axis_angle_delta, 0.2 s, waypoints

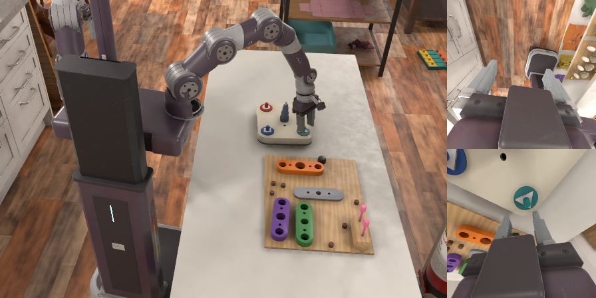R 304 -592 88, -1 -13 -99, 81 -58 7, 44. L 435 353 288, 0 0 -100, 0 -100 0, 94. Base. Camera -1220 -594 1219, 75 16 -64, 22 -98 1

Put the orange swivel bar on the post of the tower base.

right position: -1.5 0.1 -0.3; rotation: 0.05 -0.12 -0.99 15.1; gripper: 4.9
left position: 0.0 0.0 0.0
base: 0.0 0.0 0.0
